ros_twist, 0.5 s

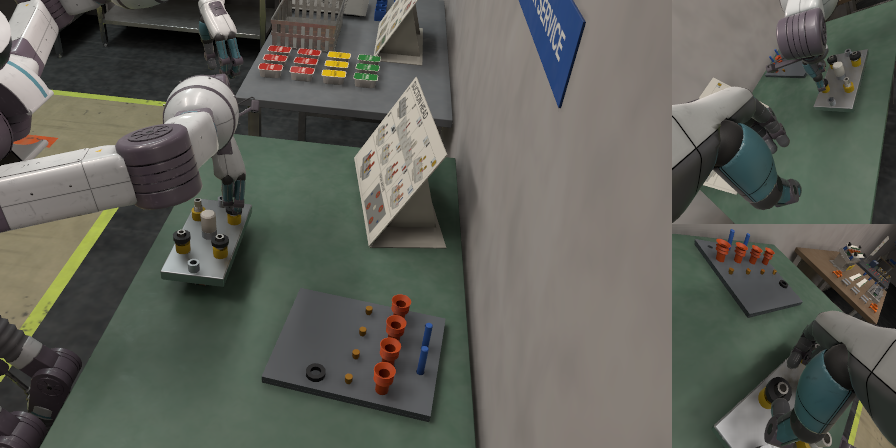R 564 248 122, 1 0 -100, 39 -92 1, 30, tips 24 23 134, 25 91 135, 9 55 84. L 452 579 303, 0 0 -100, -71 71 0, 50, tips 21 -23 153, 30 -93 155, 6 -94 154. Base. Camera 888 -952 981, -6 81 -59, 99 12 6

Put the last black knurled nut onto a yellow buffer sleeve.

right_twist: {linear: {x: 0.083, y: -0.124, z: 0.006}, angular: {x: 0.00, y: -0.01, z: 0.56}}
right_gripper: {position: 0.029}
right_thumb: {thumb_x: 0.000, thumb_y: 0.004, thumb_z: 0.001}
right_index: {index_x: 0.000, index_y: 0.000, index_z: 0.000}
right_middle: {middle_x: 0.000, middle_y: -0.002, middle_z: 0.014}
left_twist: {linear: {x: 0.000, y: 0.000, z: 0.000}, angular: {x: 0.00, y: 0.00, z: 0.00}}
left_gripper: {position: 0.049}
left_thumb: {thumb_x: 0.000, thumb_y: 0.000, thumb_z: 0.000}
left_index: {index_x: 0.000, index_y: 0.000, index_z: 0.000}
left_middle: {middle_x: 0.000, middle_y: 0.000, middle_z: 0.000}
cmd_vel: {linear: {x: 0.000, y: 0.000}, angular: {z: 0.000}}
